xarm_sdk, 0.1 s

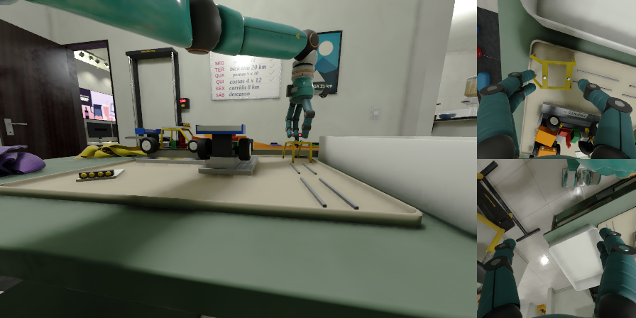R 291 -232 1178, 0 0 -100, 0 100 0, 126, tips 0 -75 146, 12 74 147, -12 74 147. L 664 175 940, 0 1 -100, -80 -60 -1, 66, tips 0 43 145, 12 -41 147, -12 -41 146. Base. Head 34 9. Camera 168 52 935, 82 56 -15, 56 -83 0
right.set_servo_cartesian([290.9, -231.7, 1178.0, 180.0, 0.1, 179.9])
right.set_gripper_position(850)
right.move_thumb(0.0, -74.9, 145.6)
right.move_index(11.5, 73.6, 146.7)
right.move_middle(-11.5, 73.6, 146.7)
left.set_servo_cartesian([663.7, 174.9, 940.3, -179.7, 0.6, -53.1])
left.set_gripper_position(448)
left.move_thumb(0.0, 42.6, 145.1)
left.move_index(11.5, -41.1, 146.5)
left.move_middle(-11.5, -40.9, 146.4)
base.move(0.0, 0.0, 0.0)
head.move(34.3, 8.7)

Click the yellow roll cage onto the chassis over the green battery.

right.set_servo_cartesian([291.2, -231.6, 1177.8, 180.0, 0.1, 179.9])
left.set_servo_cartesian([663.5, 173.5, 926.3, -179.7, 0.7, -53.6])
left.set_gripper_position(399)
left.move_thumb(0.0, 38.6, 145.1)
left.move_index(11.5, -38.1, 146.5)
left.move_middle(-11.5, -37.9, 146.4)
base.move(-0.1, 0.0, 0.0)
head.move(34.2, 8.7)
